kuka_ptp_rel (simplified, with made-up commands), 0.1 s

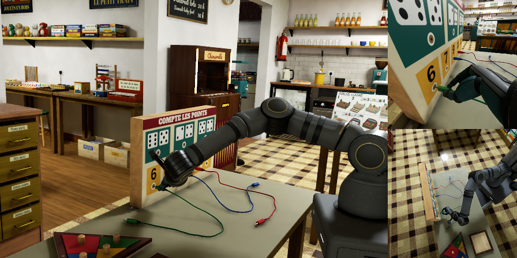R joints 21 72 56 76 70 -93 3, 623 -51 65, 64 -29 -71, -42 -91 0, 1, tips 14 30 105, 14 49 105, 5 38 53. Torso joints 484. Base. Camera 344 946 457, 18 -96 -19, -98 -20 4

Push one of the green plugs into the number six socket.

GRIP(0.0)
